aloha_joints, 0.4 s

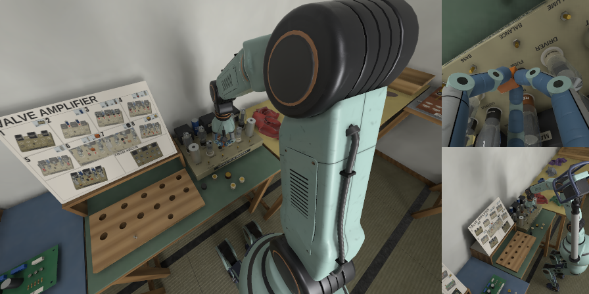R joints 9 11 107 2 52 -42, 418 -71 128, -1 0 -100, 85 52 -1, 8, tips 0 -14 145, 6 4 145, -13 9 146. Torso joints 184. Base. Camera 43 170 629, 55 -34 -77, -52 -85 0
[0.166, 0.186, 1.872, 0.034, 0.913, -0.733, 0.06, 0.000, -0.014, 0.145, 0.006, 0.004, 0.145, -0.013, 0.009, 0.146, 0.184, 0.000, 0.000, 0.000]

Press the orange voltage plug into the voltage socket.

[0.238, 0.306, 1.769, 0.047, 0.891, -0.804, 0.00, 0.000, 0.000, 0.138, -0.010, -0.005, 0.134, 0.005, -0.005, 0.134, 0.184, 0.000, 0.000, 0.000]
